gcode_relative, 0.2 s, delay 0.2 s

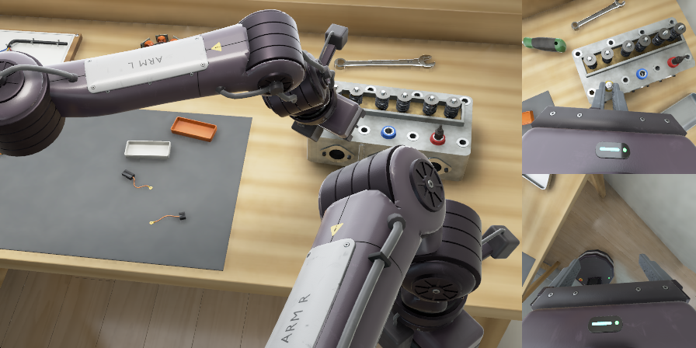R 565 -242 166, 0 0 -100, 0 -100 0, 110. L 771 100 83, 52 16 -84, 28 -96 -1, 12. Camera 286 -410 875, 34 51 -79, 80 -60 -4

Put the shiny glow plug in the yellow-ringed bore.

T2 G91 G1 X0.3 Y0.7 Z-1.2 A0.0 B0.0 C0.0 S24.4
